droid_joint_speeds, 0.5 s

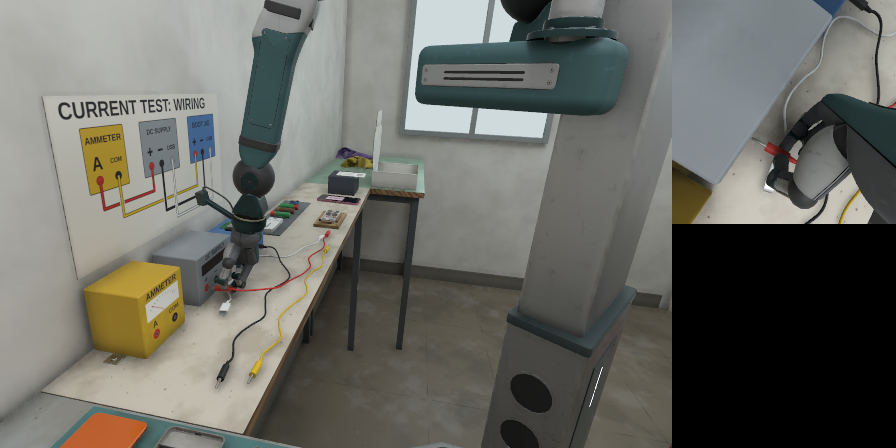R joints -45 82 87 4 107, 396 380 22, -21 61 -77, 44 -64 -63, 0, tips 18 36 106, 19 55 108, 7 45 63. Torso joints 916. Base. Camera -238 698 412, 68 -65 -33, -68 -73 4

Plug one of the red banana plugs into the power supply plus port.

[0.00, 0.01, -0.05, 0.03, 0.00, 1.00, 0.000, 0.000, 0.000, 0.000, 0.000, 0.000, 0.000, 0.000, 0.000, 0.000, 0.000, 0.000, 0.000]
